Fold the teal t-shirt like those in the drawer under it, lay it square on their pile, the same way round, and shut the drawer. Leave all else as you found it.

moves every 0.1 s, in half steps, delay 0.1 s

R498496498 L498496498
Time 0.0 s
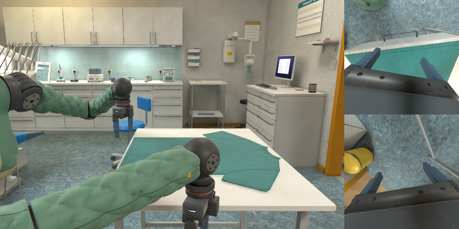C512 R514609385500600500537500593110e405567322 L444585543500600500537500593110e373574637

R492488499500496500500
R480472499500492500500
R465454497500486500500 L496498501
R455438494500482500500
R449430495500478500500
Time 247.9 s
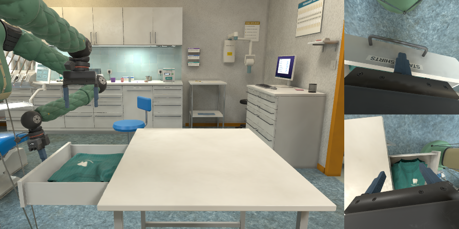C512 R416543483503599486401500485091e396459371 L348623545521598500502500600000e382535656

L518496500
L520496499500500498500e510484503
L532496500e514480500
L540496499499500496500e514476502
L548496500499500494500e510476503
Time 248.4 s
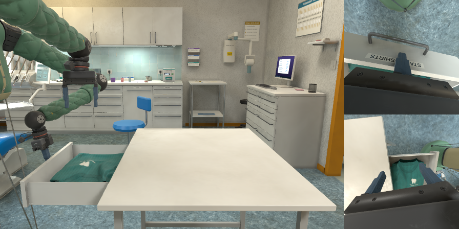C512 R416543483503599486401500485091e396459371 L353623545521598499502500600000e384532657

L554496499501500492500e514476502
L560496498e516474502
L566496497499500492500e514472502
L568496499499500492500e514472502
L568496499501500492500e516474500
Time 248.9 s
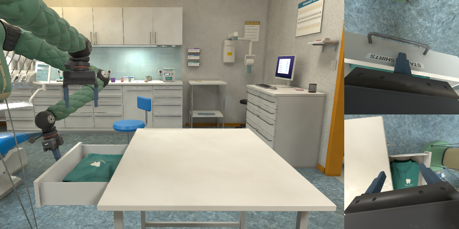C512 R416543484503599486401500485091e396459371 L368623545524597499502500600000e387526658

L568496499501498492500e516474498
L566496497499498492500e514476498
L566496497499500492500e514476498
L568496497501500492500e514480498
L568494497501500492500e514480496
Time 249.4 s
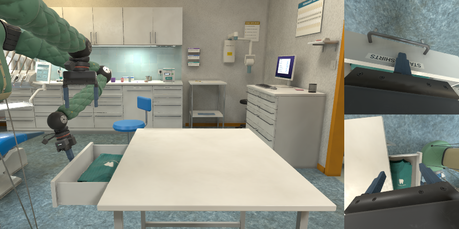C512 R416543484503599486401500485091e396459371 L384623545528596500502500600000e390520658

L568494497499500492500e514478496
L568494497499500492500e514480496
L566494497501500492500e513484494
L568494497501500492500e515482492
L566494497499500492500e513482492
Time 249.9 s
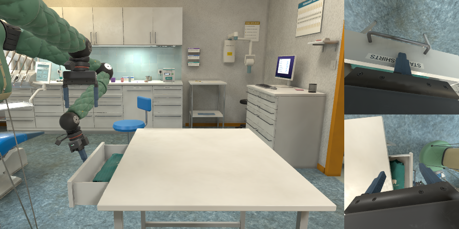C512 R416543484503599486401500485091e396459371 L400623545531595500502500600000e393516657

L566494497499500492500e513484492
L568494497499500492500e513486490
L568494497499500492500e513488490
L566494497501500492500e515488488
L564494497501500492500e515490488
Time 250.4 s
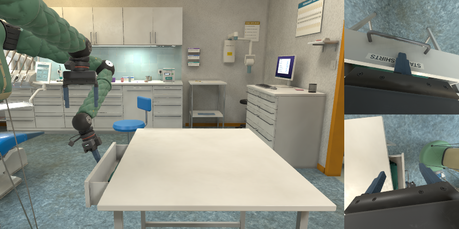C512 R416543484502599486401500485091e396459371 L416623544535594499502500600000e396512655

L566492497499500492500e513490488
L564492497499500492500e513490488
L560492498499500492500e512492486
L550492497e510496487
L544492498499500494500e510496487
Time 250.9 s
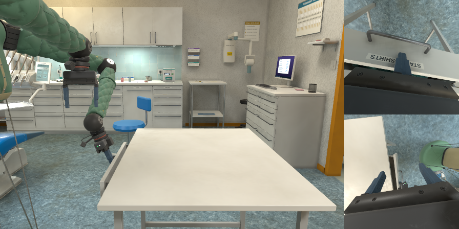C512 R416543483502599486401500485091e396459371 L431623544538593499502500600000e399510653

L536492497
L528492498501500494500
L520492497
hold
L508492499
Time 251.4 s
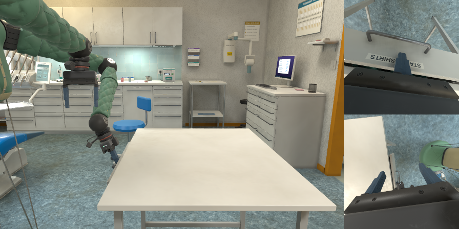C512 R416543483503599486401500485091e396459371 L436623544539592500502500600000e400509652

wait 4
L508494499
L512494498
L516494498
L518494498
L518494498
L516494498
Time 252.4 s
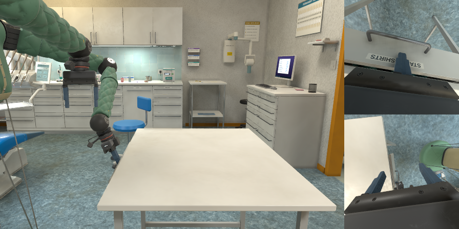C512 R416543484503599486401500485091e396459371 L437623544539592500501500600000e400509652

L514494498
L514494498
L516494498
L516494498
L514492498
